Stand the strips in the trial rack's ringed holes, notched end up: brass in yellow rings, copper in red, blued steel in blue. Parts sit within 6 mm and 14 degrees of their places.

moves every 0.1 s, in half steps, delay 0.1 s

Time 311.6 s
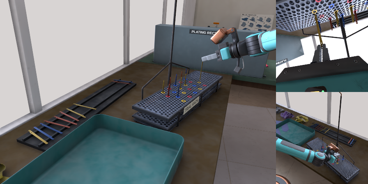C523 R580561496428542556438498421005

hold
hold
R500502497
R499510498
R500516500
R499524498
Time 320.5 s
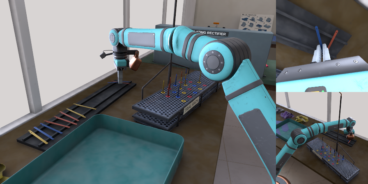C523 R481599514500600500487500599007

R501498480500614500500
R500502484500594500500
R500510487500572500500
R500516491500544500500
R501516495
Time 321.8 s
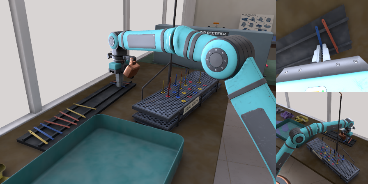C523 R481602510500600500560500580007

hold
hold
R502498499500500500507
hold
hold
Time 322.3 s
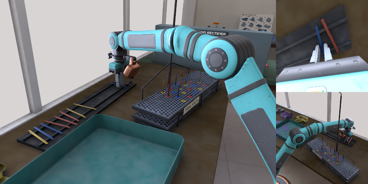C523 R481602510500600500560500580014

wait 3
R500482497
R500468497501500502500
R507458492508500511500
R515460486517500522500
R526468478528500537500
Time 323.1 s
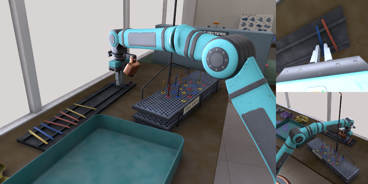C523 R481599510499600501560500580014

R532480473536500548500
R534490472537500549500
R531494474535500546500
R523496480525500534500
R516496488517500522500
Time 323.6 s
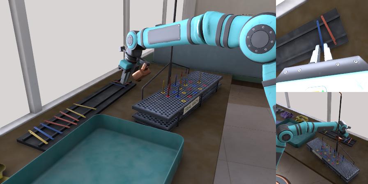C523 R487595505469592523560500580014

hold
hold
hold
hold
R500512497
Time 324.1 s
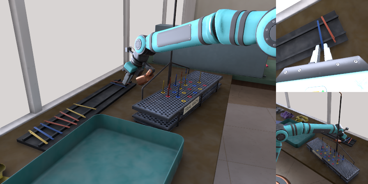C523 R489595504460587530560500580014

R500526497
R499532498
R499528498
R500516497
hold
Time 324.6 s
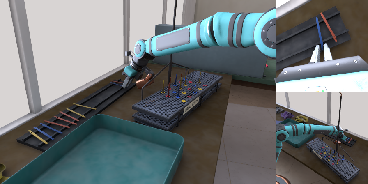C523 R489600504460587530560500580014

hold
hold
R502498499501500502497
hold
R500496497500500500497
hold
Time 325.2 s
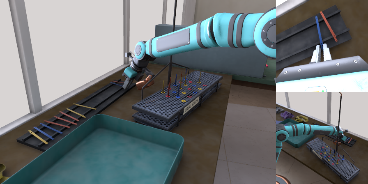C523 R489601504460586530560500580011

R499496498500500500497
hold
hold
R502498499500500500508
hold
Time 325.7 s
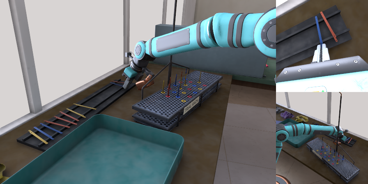C523 R489601504460587530560500580004

hold
hold
R500496497500500500508
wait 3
R502482499
R500464497502498499500
R498440494507488490500
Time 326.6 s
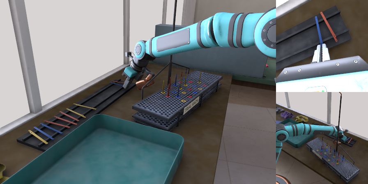C523 R489600504460587530560500580005

R497422490516472478500
R502406476529450462500
R514394462542430451500
R528390446553416446500
R538392435559410448500
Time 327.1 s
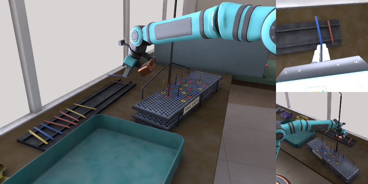C523 R490583500469589535530474592005

R550398428562408452500
R558404421564408455500
R567408420564406457500
R574412421563408461500
R576422431558414467500
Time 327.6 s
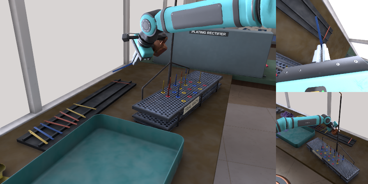C523 R501562485468578553457438565005

R575430440553424474500
R572440450547430478500
R570446458542436482500
R570452463540442482500
R567456466540444483500
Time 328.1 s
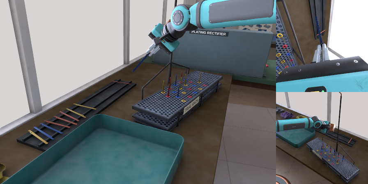C523 R516549473450565558424435508005

R569462469541446480500
R568470473546446478500
R568474477550446475500
R568482478553446473500
R567490483556448469500
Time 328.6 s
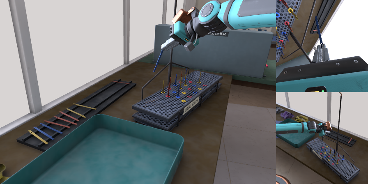C523 R530542468437556555422453459005

R566500486558450465500
R558514488555454466500
R548528491546462471500
R530548493531476480500
R516566497516486488500
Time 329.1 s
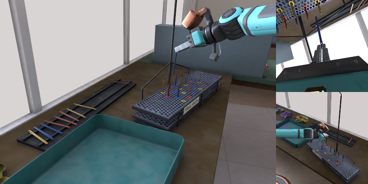C523 R542545465431550553435492424005

R506578498508494494500
R503576498
R502558499
R500538497
hold
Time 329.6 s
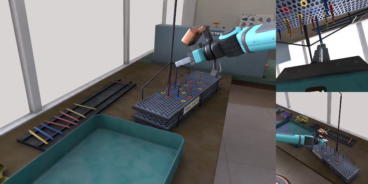C523 R544559465431550553438498421005

R500506497
hold
hold
R502498499
R502504499
R500510500
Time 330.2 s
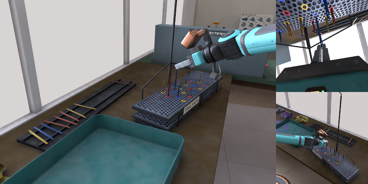C523 R544561465431550553438498421005

R499518498
R500524497
R500540497
R502554499
R502558499
